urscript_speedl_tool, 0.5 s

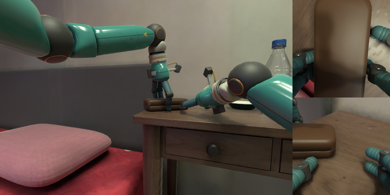R 167 72 517, -13 34 93, 97 -13 19, 69, tips 0 -44 145, 12 43 146, -12 43 146. L 64 73 546, 16 98 13, 28 8 -96, 58, tips 0 37 145, 12 -38 146, -12 -38 146. Camera 853, 0 9 100, 100 0 0

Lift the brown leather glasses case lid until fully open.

speedl(in_tool([0.002, -0.001, 0.017, 0.00, 0.00, 0.00]), a=5) # right
rq_move(113) # right
set_thumb([0.000, -0.002, 0.000]) # right
set_index([0.000, 0.000, 0.000]) # right
set_middle([0.000, 0.000, 0.000]) # right
speedl(in_tool([0.000, 0.008, 0.002, 0.00, 0.00, 0.00]), a=5) # left
rq_move(168) # left
set_thumb([0.000, 0.000, 0.000]) # left
set_index([0.000, 0.000, 0.000]) # left
set_middle([0.000, 0.000, 0.000]) # left
